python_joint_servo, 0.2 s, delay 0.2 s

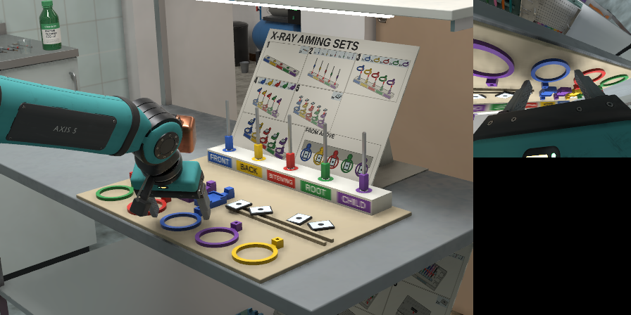R joints -32 -21 131 22 40 -38, 434 299 32, 31 48 -82, -84 55 0, 85. Camera 92 -961 545, 32 90 -31, 94 -35 -4
arm.servo_j([-0.564, -0.370, 2.290, 0.383, 0.691, -0.657])
arm.gripper.move(0.085)

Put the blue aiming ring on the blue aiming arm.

arm.servo_j([-0.564, -0.366, 2.301, 0.391, 0.676, -0.667])
arm.gripper.move(0.065)
